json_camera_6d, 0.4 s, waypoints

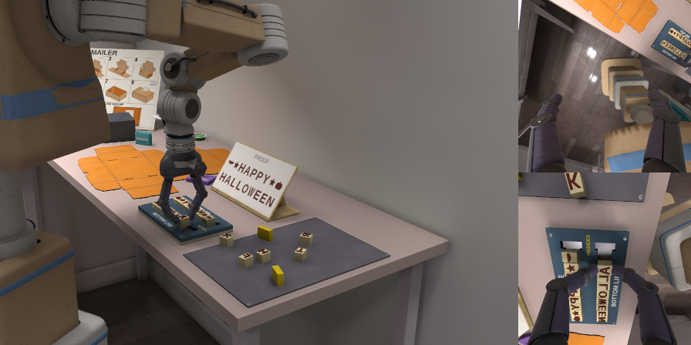R -161 92 1222, -1 95 31, -82 17 -55, 16, tips 0 -17 145, 0 16 146. L -521 -275 1252, -1 95 32, 90 15 -41, 126, tips 0 75 146, 0 -74 147. Base. Camera 515, 1 -95 -32
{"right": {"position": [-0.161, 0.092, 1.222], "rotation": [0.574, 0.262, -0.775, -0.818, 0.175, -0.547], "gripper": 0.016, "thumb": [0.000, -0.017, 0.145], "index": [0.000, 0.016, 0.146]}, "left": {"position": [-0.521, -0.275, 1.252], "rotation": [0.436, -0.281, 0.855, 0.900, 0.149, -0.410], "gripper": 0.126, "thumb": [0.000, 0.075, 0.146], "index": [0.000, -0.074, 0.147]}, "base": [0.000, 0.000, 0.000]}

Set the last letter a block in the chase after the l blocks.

{"right": {"position": [-0.162, 0.099, 1.225], "rotation": [0.581, 0.267, -0.769, -0.814, 0.180, -0.552], "gripper": 0.001, "thumb": [0.000, 0.007, 0.133], "index": [0.000, -0.020, 0.126]}, "left": {"position": [-0.521, -0.275, 1.252], "rotation": [0.436, -0.282, 0.854, 0.900, 0.149, -0.410], "gripper": 0.126, "thumb": [0.000, 0.075, 0.146], "index": [0.000, -0.074, 0.147]}, "base": [0.000, 0.000, 0.000]}
